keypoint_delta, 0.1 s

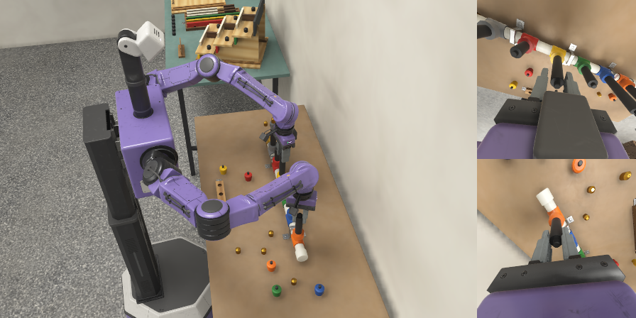R 161 1180 940, 0 100 0, -98 0 22, 23. L 125 1156 1225, -1 100 0, 32 0 -95, 34. Base. Camera 2146, -3 69 72, 100 4 0

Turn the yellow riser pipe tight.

R499500499471500495529501506 L499499499485500531515501469 B500500500
